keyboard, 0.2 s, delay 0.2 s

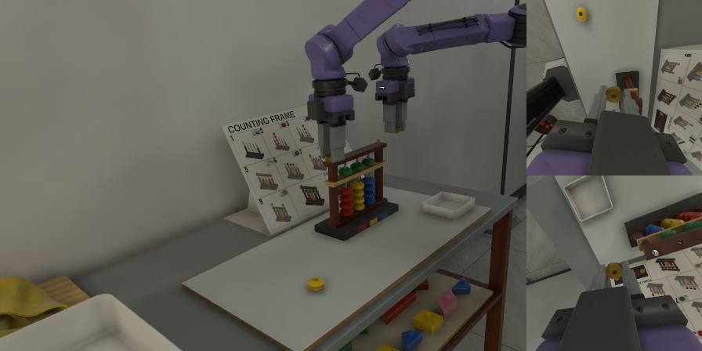R 324 247 1154, -1 100 0, -83 0 -55, 28. L 124 240 905, 0 100 0, -44 0 90, 28. Base. Camera 466, -2 29 96, 100 8 0

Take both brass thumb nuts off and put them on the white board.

R> d1 f45 w1 e11 x28 L> a1 f39 s10 e14 x28
